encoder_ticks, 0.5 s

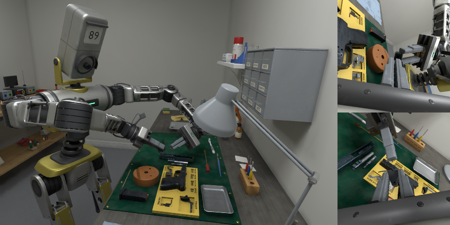R joints 99 1 -111 119 -157 68 64, 382 154 1018, 67 55 -50, 74 -38 56, 19. L joints 94 57 -123 78 -2 82 -69, 417 207 1011, -27 -94 -22, -68 2 73, 3. Torso joints 440. Base. Camera 842 -518 1401, -51 82 -27, 84 54 4
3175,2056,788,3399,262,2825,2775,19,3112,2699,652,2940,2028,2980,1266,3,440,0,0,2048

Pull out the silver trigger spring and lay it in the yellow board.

3095,2235,803,3384,262,2774,2898,0,3244,2518,612,2926,1741,2803,1475,0,439,0,0,2048
